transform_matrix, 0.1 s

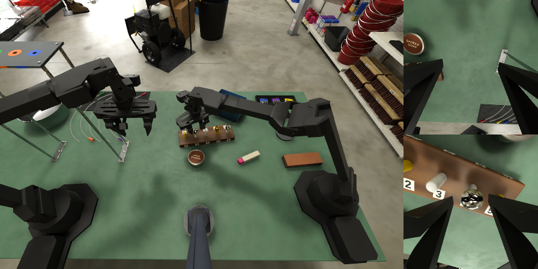R 347 -4 836, 8 2 -100, -50 86 -2, 42. L 226 177 998, -4 4 -100, 1 100 3, 66. Camera -88 -4 1418, 57 -3 -82, -6 -100 0
right matrix: -0.861 -0.502 0.079 0.347 -0.501 0.865 0.025 -0.004 -0.080 -0.018 -0.997 0.836; gripper: 0.042
left matrix: -0.999 0.012 -0.043 0.226 0.011 0.999 0.035 0.177 0.044 0.035 -0.998 0.998; gripper: 0.066

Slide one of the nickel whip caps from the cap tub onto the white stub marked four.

right matrix: -0.861 -0.504 0.070 0.344 -0.505 0.863 0.009 -0.007 -0.065 -0.028 -0.997 0.848
left matrix: -0.999 0.012 -0.044 0.226 0.011 0.999 0.036 0.177 0.045 0.036 -0.998 0.998
